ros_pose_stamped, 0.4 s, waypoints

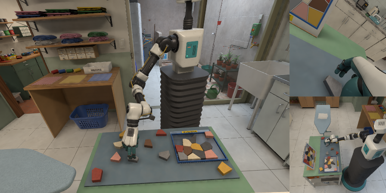R 439 -509 70, 0 1 -100, 90 -44 0, 54, tips 15 12 124, 24 81 125, 6 81 125, -10 40 66, -22 39 59. Base. Camera 922 -536 674, -85 18 -49, 24 97 -6
pose: {position: {x: 0.4390, y: -0.5091, z: 0.0695}, orientation: {x: -0.848, y: -0.530, z: -0.001, w: 0.003}}
gripper: {position: 0.0541}
thumb: {thumb_x: 0.0149, thumb_y: 0.0120, thumb_z: 0.1244}
index: {index_x: 0.0236, index_y: 0.0812, index_z: 0.1251}
middle: {middle_x: 0.0061, middle_y: 0.0809, middle_z: 0.1250}
ring: {ring_x: -0.0098, ring_y: 0.0401, ring_z: 0.0658}
little: {little_x: -0.0215, little_y: 0.0391, little_z: 0.0595}
base: {forward: 0.0000, left: 0.0000, turn_left: 0.000}

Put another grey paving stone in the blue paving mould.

pose: {position: {x: 0.4401, y: -0.5283, z: 0.0621}, orientation: {x: -0.868, y: -0.497, z: 0.000, w: -0.001}}
gripper: {position: 0.0539}
thumb: {thumb_x: 0.0149, thumb_y: 0.0119, thumb_z: 0.1244}
index: {index_x: 0.0236, index_y: 0.0808, index_z: 0.1251}
ring: {ring_x: -0.0098, ring_y: 0.0400, ring_z: 0.0658}
little: {little_x: -0.0213, little_y: 0.0391, little_z: 0.0595}
base: {forward: 0.0001, left: 0.0001, turn_left: 0.000}
